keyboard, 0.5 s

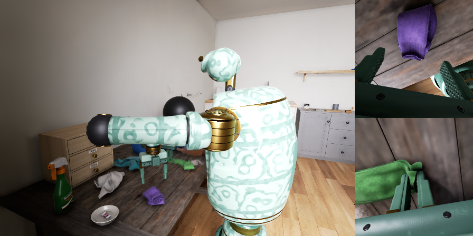R -51 523 1242, 6 100 -2, -86 6 51, 11. L -102 427 792, 1 100 1, 92 -1 40, 90. Base. Camera 539, 0 19 98, 100 0 0

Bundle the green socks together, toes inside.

R> a1 f1 s1 x6
